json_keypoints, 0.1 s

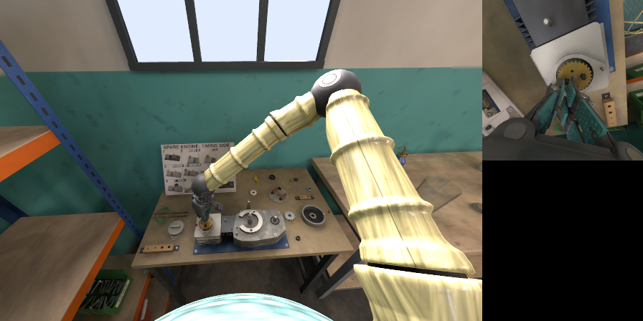R 576 136 929, 14 17 -98, -78 62 0, 7. Camera 137 -7 1577, 79 -6 -61, -7 -100 0
{"arm": {"points": [559.6, 115.6, 1046.0, 586.5, 127.7, 929.0, 565.4, 144.4, 928.9]}}

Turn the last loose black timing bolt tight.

{"arm": {"points": [559.8, 115.4, 1047.0, 591.7, 122.8, 929.6, 558.6, 149.1, 929.9]}}
